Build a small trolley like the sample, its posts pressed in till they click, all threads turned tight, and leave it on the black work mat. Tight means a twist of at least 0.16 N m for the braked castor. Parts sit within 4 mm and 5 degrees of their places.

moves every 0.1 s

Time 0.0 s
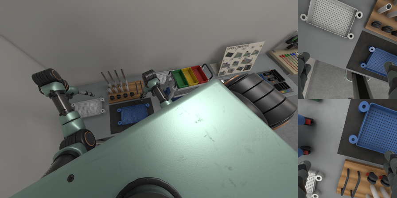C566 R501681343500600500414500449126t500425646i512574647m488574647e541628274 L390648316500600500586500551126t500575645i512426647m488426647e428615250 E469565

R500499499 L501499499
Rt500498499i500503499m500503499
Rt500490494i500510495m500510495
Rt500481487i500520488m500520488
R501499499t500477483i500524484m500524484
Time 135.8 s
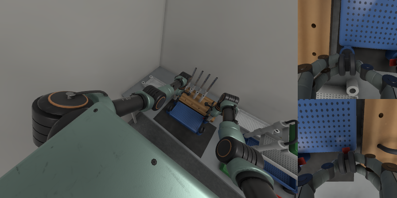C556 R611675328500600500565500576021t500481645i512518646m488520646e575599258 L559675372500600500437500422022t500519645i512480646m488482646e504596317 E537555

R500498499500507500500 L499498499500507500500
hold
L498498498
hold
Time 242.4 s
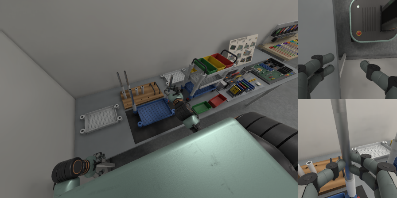C556 R537631364487528595599503512006t500488645i512512646m488510646e586623242 L432674254513599509528505404046t500532646i512469647m488469647e447621173 E478555

hold
hold
R500501501
R499501502
R498500501
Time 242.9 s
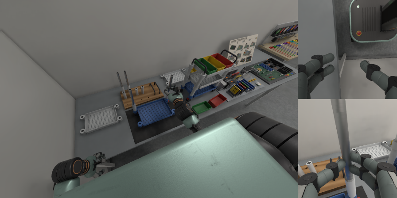C556 R537631365487528595599503512006t500488645i512512646m488510646e586623242 L432674255513599509528505404046t500532646i512469647m488469647e447621173 E478555

R498500499
R499501497
R501500496
R503500497
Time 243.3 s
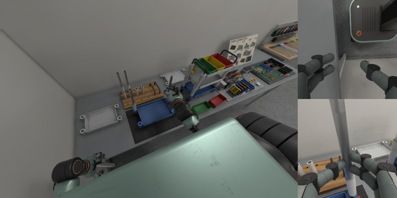C556 R537631364487528595599503512006t500488645i512512646m488510646e585623241 L432674254513599509528505404046t500532646i512469647m488469647e447621173 E478555

R504500499
R503500501
R503500503m500492497
R502500504
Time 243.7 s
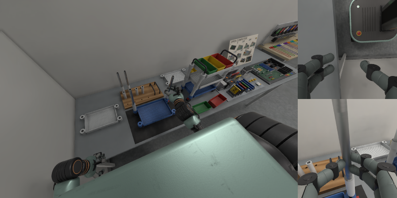C556 R538631364487528595599503512005t500488645i512512646m488509645e588622242 L432674255513599509528505404046t500532646i512469647m488469647e447621173 E478555

R500501504
R498500503
R497500502
R497501500
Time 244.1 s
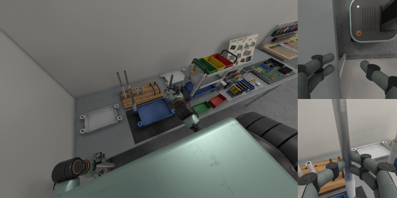C556 R537631365487528595599503512005t500488645i512512646m488510646e587623243 L432674254513599509528505404046t500532646i512469647m488469647e447621173 E478555

R497500498
hold
R501500498
R502501499
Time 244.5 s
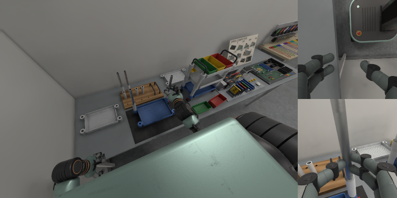C556 R537631364487528595599503512005t500488645i512512646m488510646e585623242 L432674254513599509528505404046t500532646i512469647m488469647e447621173 E478555

hold
hold
R500499500
R500498500
R500497500498500501500
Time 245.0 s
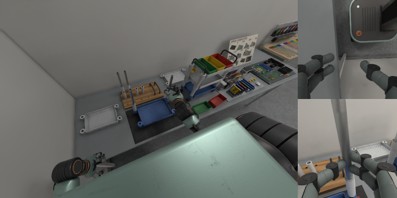C556 R537631364487528595599503512005t500488645i512512646m488510646e586623242 L432674254513599509528505404046t500532646i512469647m488469647e447621173 E478555

R500497500497500502500
hold
hold
R500497500499500501500
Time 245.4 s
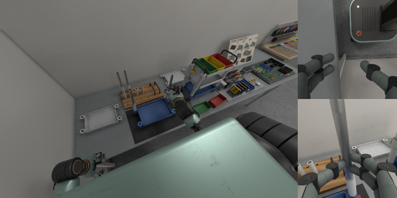C556 R537631364487531594599505512005t500488645i512512646m488510646e587623243 L432674254513599509528505404046t500532646i512469647m488469647e447621173 E478555

R500496500498500501500
R500497500498500501500
Rt500515493i500482491
hold
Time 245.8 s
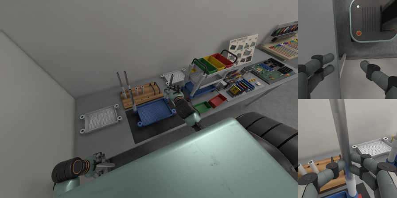C556 R537630364487533593599506512005t500488645i512512646m488510646e589622245 L432674254513599509528505404046t500532646i512469647m488469647e447621173 E478555

R500498499
R500499499
R500501500
R500503500
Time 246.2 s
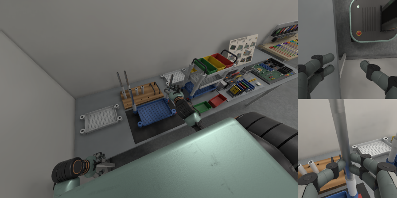C556 R537630364487533593599506512005t500488645i512512646m488510646e589622245 L432674254513599509528505404046t500532646i512469647m488469647e447621173 E478555

R500503500
R500504499
R500504499
R500504499
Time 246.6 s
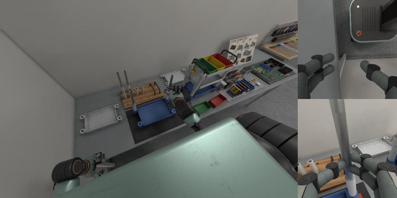C556 R537632364487533593599506512005t500488645i512512646m488510646e588623244 L432674254513599509528505404046t500532646i512469647m488469647e447621173 E478555

R500505500
R500505500
R500504500
R500504499
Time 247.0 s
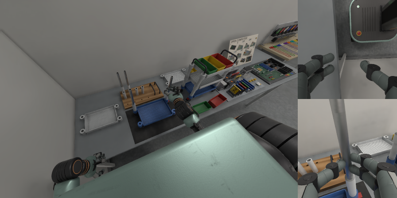C556 R537634365487533594599506512005t500488645i512512646m488510646e587623243 L432674254513599509528505404046t500532646i512469647m488469647e447621173 E478555

hold
R500499500
hold
hold
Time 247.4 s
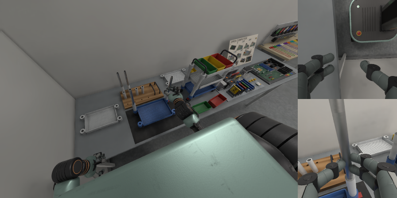C556 R537634365487533594599506512005t500488645i512512646m488510646e587623243 L432674254513599509528505404046t500532646i512469647m488469647e447621173 E478555

hold
hold
hold
R501499499t500512495i500486494m500494498
Rt500505498i500494498m500498499
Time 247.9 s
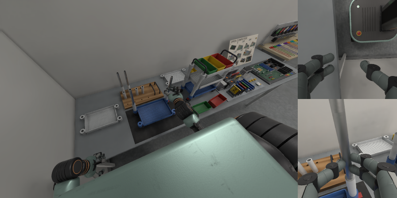C556 R537634365487533593599506512005t500488645i512512646m488510646e587623243 L432674254513599509528505404046t500532646i512469647m488469647e447621173 E478555

Rt500499500i500501500m500501500
Rt500498500i500502500m500502500
Rt500497500i500503500m500504500
Rt500496499i500504499m500505500
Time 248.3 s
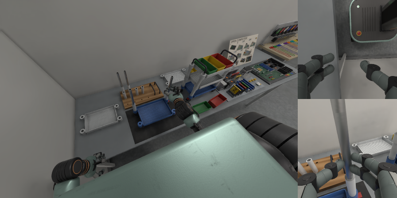C556 R537634365487533593599506512009t500486645i512514646m488511646e588623243 L432674254513599509528505404046t500532646i512469647m488469647e447621173 E478555

Rt500494500i500506500m500508501
Ri500504500
Rt500496501i500503501
hold
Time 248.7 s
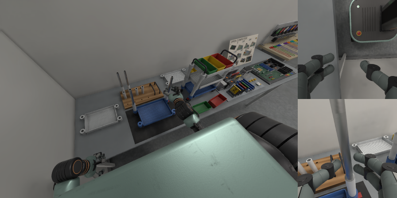C556 R537634365487533594599506512021t500480645i512519646m488518647e588623243 L432674254513599509528505404046t500532646i512469647m488469647e447621173 E478555

hold
R500500500504500499500m500501500
R500500501509500498500
R500501501512499497500
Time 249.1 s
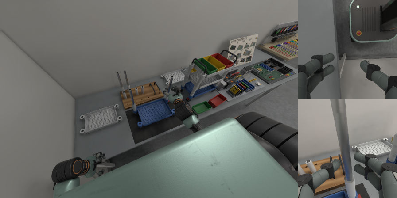C556 R537634365487528595599504512023t500479645i512520647m488519647e586623241 L432674254513599509528505404046t500532646i512469647m488469647e447621173 E478555

R500500501512498497500
R500500501
R500499500503500500500
hold
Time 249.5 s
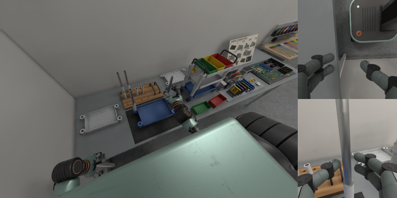C556 R537634365486518597599501514023t500479645i512520647m488520647e584623239 L432674254513599509528505404046t500532646i512469647m488469647e447621173 E478555

Rt500503500i500496500m500496500
Rt500505500i500494500m500495500
Rt500505500m500495500
R500500500t500505500i500494500m500495500
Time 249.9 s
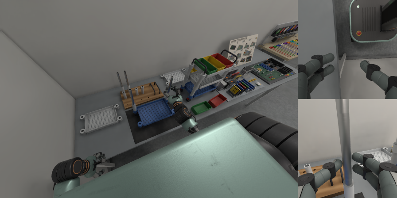C556 R537634365486517598599501514015t500483646i512515647m488516647e584623239 L432674254513599509528505404046t500532646i512469647m488469647e447621173 E478555

Rt500505500i500494500m500495500
Rt500500499i500499500m500495500
Rt500506498i500495498m500496499
Rt500520490i500484492m500486493
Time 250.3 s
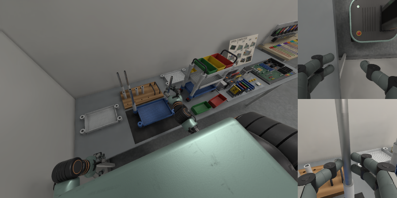C556 R537634365486517598599501514012t500484646i512513647m488513647e584623239 L432674254513599509528505404046t500532646i512469647m488469647e447621173 E478555

Rt500533481i500474487m500476487
Rt500536476i500471484m500472484
Rt500535477i500471484
Rt500534478
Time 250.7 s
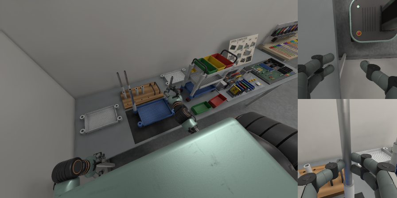C556 R537634365486517598599501514007t500487644i512512647m488512646e584623239 L432674254513599509528505404046t500532646i512469647m488469647e447621173 E478555

Rt500533479
R500499500i500470484
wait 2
R500502500
R500505500
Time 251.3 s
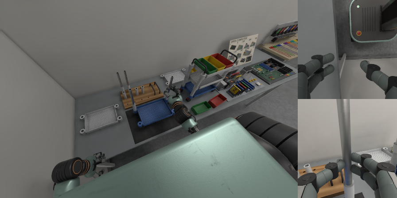C556 R537634366486517598599501514007t500487644i512513647m488512646e584623239 L432674254513599509528505404046t500532646i512469647m488469647e447621173 E478555

R500507500
R500510500
R501512500
R502514500
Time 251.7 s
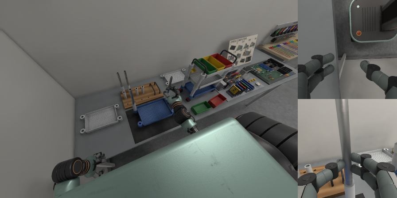C556 R537634366486515598599500514007t500487644i512512647m488512646e583624240 L432674255513599510528506404046t500532646i512469647m488469647e447621174 E478555

R503515501
hold
hold
R502514501
hold
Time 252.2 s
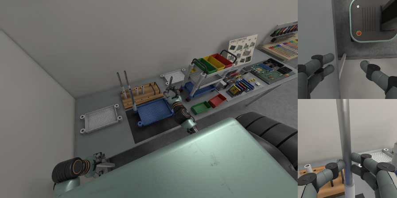C556 R537635366486515598599500514007t500488644i512513647m488512646e583624240 L432674255513599510528506404046t500532646i512469647m488469647e447621174 E478555

hold
R501503502498500500500
R501504502497500500500t500526485i500477489m500478490
R501503502t500509496i500492497m500492497
R501502500t500499500i500501500m500501500
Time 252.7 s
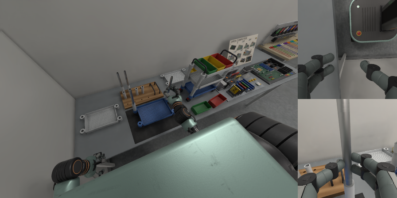C556 R537634366486516598599501514008t500488644i512513647m488512646e584623240 L432674255513599509528505404046t500532646i512469647m488469647e447621174 E478555

R501501500t500498500i500502500m500502500
R500501499t500497500i500503500m500503500
R502499491t500497500i500504500m500504500
R501497480t500491500i500509499m500509499
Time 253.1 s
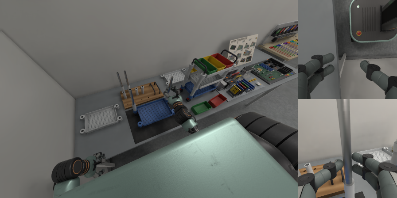C556 R537635365486517597599501514014t500484644i512516647m488515647e585623238 L432674254513599509528505404046t500532646i512469647m488469647e447621173 E478555

R492493470498496499500t500493501i500507500m500507500
R479493468497492499500
R466497482497488499500t500498501i500502500
R458503499497487500500
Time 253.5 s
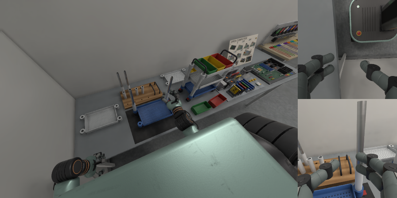C556 R530633354477521595597500523028t500477645i512523647m488522647e580621228 L432674255513599509528505404046t500532646i512469647m488469647e447621174 E478555

R454507516498486500500t500499500
R453510525498485501500
R455511530499486501500
R456511531500486501500
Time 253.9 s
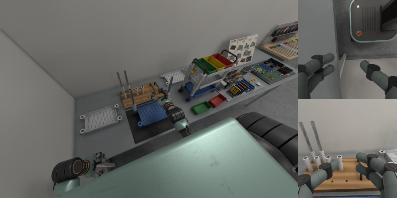C556 R511637362459523589591502541029t500476645i512523647m488522647e566628237 L432674254513599509528505404046t500532646i512469647m488469647e447621173 E478555

R456512531500486500500
R456512532500486500500
R456512532500487500500
R457512531501487501500
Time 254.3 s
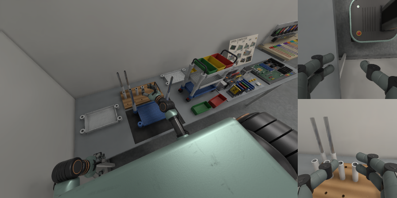C556 R493642374444522580582502557030t500476645i512523647m488522647e555632254 L432674254513599509528505404046t500532646i512469647m488469647e447621173 E478555

R457513530501487501500
R457512531501486501500
R460511529501487500500
R463509526501488500500
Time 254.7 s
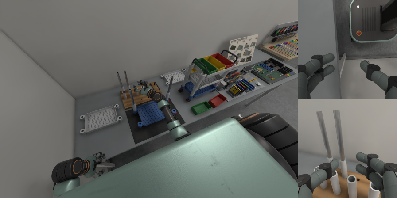C556 R475647387430520568570502571030t500476645i512523647m488522647e546630273 L432674254513599509528505404046t500532646i512469647m488469647e447621173 E478555

R470507521500491500500
R479505515500493501500
R488503507
R496500502500498500500
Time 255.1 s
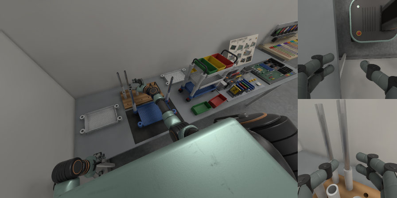C556 R465650393423519561562502578030t500476645i512523647m488522647e540626285 L432674254513599509528505404046t500532646i512469647m488469647e447621173 E478555

R500499499
hold
hold
R496499502501500500500
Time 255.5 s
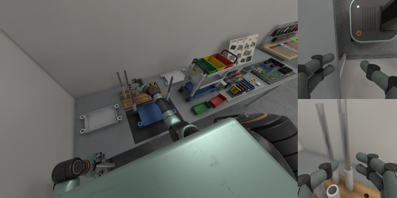C556 R465650393423519560562502579030t500476645i512523647m488522647e540626286 L432674254513599509528505404046t500532646i512469647m488469647e447621173 E478555

R490499506502500500500
R485499509502500500500
R484499510502500500500
R486500510
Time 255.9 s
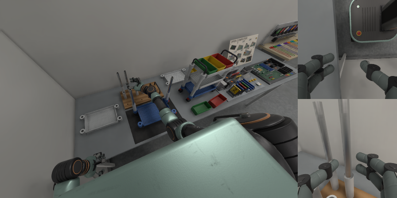C556 R460650396422518561562501579030t500476645i512523647m488522647e536623290 L432674254513599509528505404046t500532646i512469647m488469647e447621173 E478555

R489501508
R494500504
R498499501
hold
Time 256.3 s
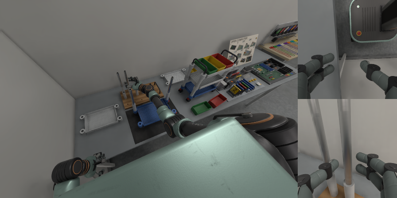C556 R456650399423518561562500579030t500476645i512523647m488522647e534621293 L432674254513599509528505404046t500532646i512469647m488469647e447621173 E478555

Rt500502500i500497500m500498500
Rt500505500i500495500m500495500
Ri500495500
Rt500505500i500494500m500495500
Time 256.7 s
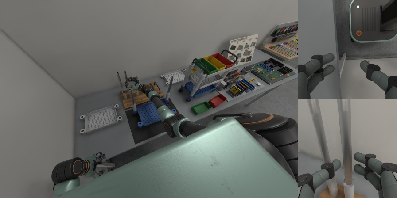C556 R456650399423518561562500579021t500480645i512519647m488518647e534621293 L432674254513599509528505404046t500532646i512469647m488469647e447621173 E478555

Rt500505500i500494500m500495500
Rt500505500i500494500m500495500
Rt500505500i500494500m500495500
Rt500502500i500497500m500495500
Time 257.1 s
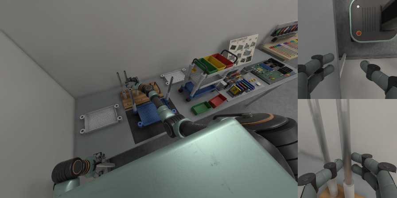C556 R456650399423518561562500579013t500484646i512514647m488514647e534621293 L432674254513599509528505404046t500532646i512469647m488469647e447621173 E478555

Rt500504499i500496499m500497499
Rt500518491i500485493m500487494
Rt500531482i500475487m500477488
Rt500536477i500471484m500472485
